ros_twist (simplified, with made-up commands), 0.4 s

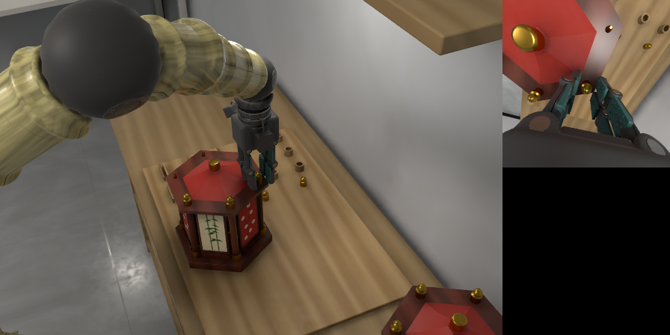R 757 -251 218, 0 0 -100, 98 -18 0, 28. Base. Camera 274 -974 974, 41 64 -65, 81 -58 -5

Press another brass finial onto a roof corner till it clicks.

twist: {linear: {x: 0.004, y: 0.001, z: 0.074}, angular: {x: 0.00, y: 0.00, z: 0.00}}
gripper: {position: 0.029}
cmd_vel: {linear: {x: 0.000, y: 0.000}, angular: {z: 0.000}}
